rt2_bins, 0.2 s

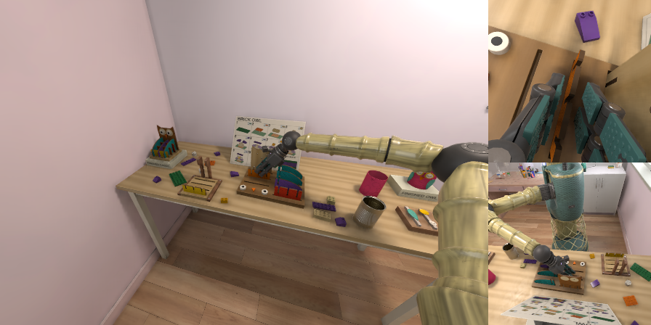R 825 -196 71, 24 52 -82, 91 -42 0, 24. Base. Head -8 33. Camera 139 -13 571, 83 -11 -54, -14 -99 0

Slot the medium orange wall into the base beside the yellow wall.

0 128 128 123 128 128 128 200 128 128 128 128 128
